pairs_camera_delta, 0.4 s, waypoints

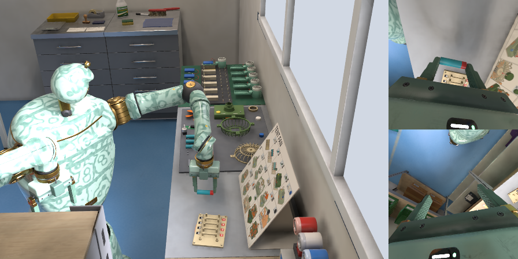R -410 239 1277, 3 86 50, 63 -41 66, 110. L 42 229 1657, 4 86 51, 99 4 -13, 63. Base. Camera 1113, -3 -86 -50

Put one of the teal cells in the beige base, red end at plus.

R: position x=+0 y=+0 z=+0 rotation rx=+0.1 ry=+0.0 rz=+0.0 | L: position x=+21 y=+49 z=-65 rotation rx=-0.3 ry=+1.7 rz=+0.8 grip=-10 | base forward=+0 left=+0 turn_left=+0.0
